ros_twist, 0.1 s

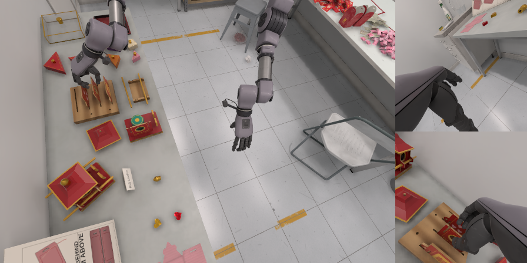R 376 -629 928, 1 0 -100, 36 -93 0, 28, tips 15 26 125, 22 68 125, 5 68 125, -11 40 66, -27 38 59. L 609 -15 814, 0 0 -100, -100 0 0, 96, tips 15 12 123, 26 -105 124, 5 -106 125, -16 -106 122, -40 -102 103. Base. Camera 916 -295 1570, -41 13 -90, 9 99 10

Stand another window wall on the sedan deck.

right_twist: {linear: {x: -0.040, y: -0.032, z: -0.009}, angular: {x: -0.01, y: 0.04, z: -0.28}}
right_gripper: {position: 0.028}
right_thumb: {thumb_x: 0.000, thumb_y: 0.000, thumb_z: 0.000}
right_index: {index_x: 0.000, index_y: 0.000, index_z: 0.000}
right_middle: {middle_x: 0.000, middle_y: 0.000, middle_z: 0.000}
right_ring: {ring_x: 0.000, ring_y: 0.000, ring_z: 0.000}
right_little: {little_x: 0.000, little_y: 0.000, little_z: 0.000}
left_twist: {linear: {x: 0.000, y: 0.000, z: 0.000}, angular: {x: 0.00, y: 0.00, z: 0.00}}
left_gripper: {position: 0.096}
left_thumb: {thumb_x: 0.000, thumb_y: 0.000, thumb_z: 0.000}
left_index: {index_x: 0.000, index_y: 0.000, index_z: 0.000}
left_middle: {middle_x: 0.000, middle_y: 0.000, middle_z: 0.000}
left_ring: {ring_x: 0.000, ring_y: 0.000, ring_z: 0.000}
left_little: {little_x: 0.000, little_y: 0.000, little_z: 0.000}
cmd_vel: {linear: {x: 0.000, y: 0.000}, angular: {z: 0.00}}
